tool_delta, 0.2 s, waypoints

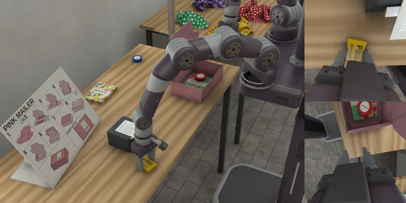R 325 928 1688, -14 97 -22, -85 0 52, 45. L -78 1060 1019, 0 100 -1, 70 0 71, 50. Base. Camera 1076, -3 60 80, 100 5 0

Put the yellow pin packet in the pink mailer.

R500500500 L500500500500501500497 B500500500
